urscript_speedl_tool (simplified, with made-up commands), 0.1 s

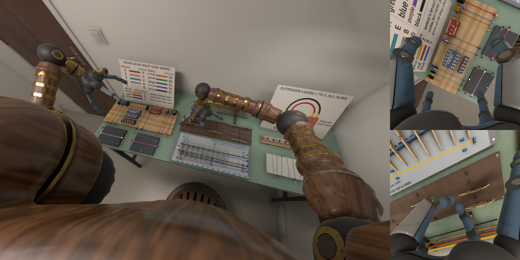R 42 755 494, 1 100 -2, -12 2 99, 8, tips 0 -13 179, 146 0 158, 0 14 179, -146 0 157. L -486 572 560, 31 94 13, 79 -18 -59, 195, tips 0 110 179, 110 0 179, 0 -110 179, -110 0 179. Base. Camera 1635, 0 87 50, 100 0 0

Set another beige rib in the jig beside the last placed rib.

right: speedl(in_tool([0.113, 0.177, 0.011, -0.02, 0.03, 0.90]), a=5)
right: rq_move(245)
right: set_thumb([0.000, 0.000, 0.000])
right: set_index([0.000, 0.000, 0.000])
right: set_middle([0.000, 0.000, 0.000])
right: set_ring([0.000, 0.000, 0.000])
left: speedl(in_tool([-0.001, -0.004, 0.002, 0.00, 0.00, 0.00]), a=5)
left: rq_move(0)
left: set_thumb([0.000, 0.000, 0.000])
left: set_index([0.000, 0.000, 0.000])
left: set_middle([0.000, 0.000, 0.000])
left: set_ring([0.000, 0.000, 0.000])
set_base([0.000, 0.000, 0.00])
